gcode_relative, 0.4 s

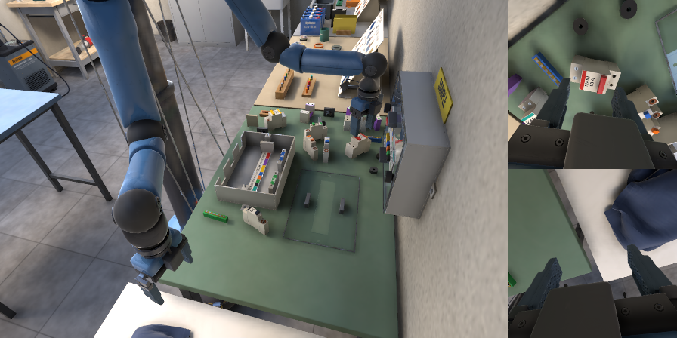R 361 -528 131, 0 0 -100, 0 -100 0, 94. L 611 198 106, 0 0 -100, -53 -85 0, 60. Base. Camera 719 -727 738, -38 64 -67, 89 45 -8

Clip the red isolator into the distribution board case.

T2 G91 G1 X-1.7 Y-3.8 Z-37.9 A0.0 B0.1 C-1.4 S32.0
